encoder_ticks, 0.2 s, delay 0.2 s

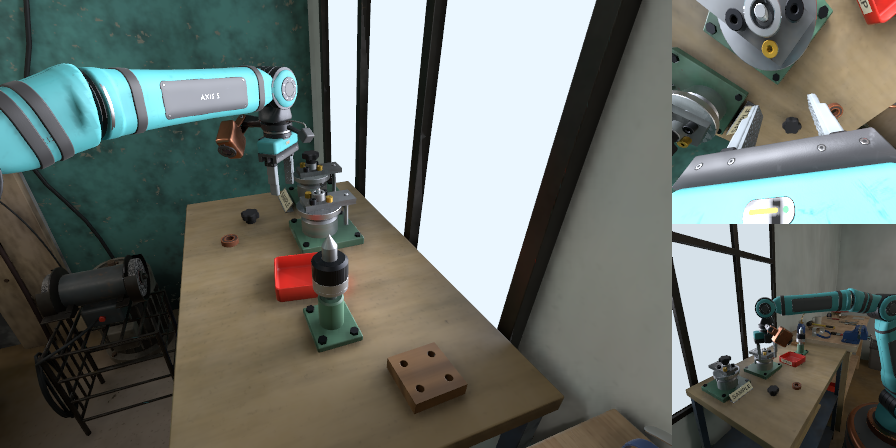R joints -64 15 79 0 86 -102, 392 669 108, 0 0 -100, -25 -97 0, 64. Camera 602 -97 437, -9 87 -49, 100 9 -1
1323,2214,2946,2047,3031,893,64

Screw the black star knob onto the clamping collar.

1236,2202,3008,2047,2979,839,64
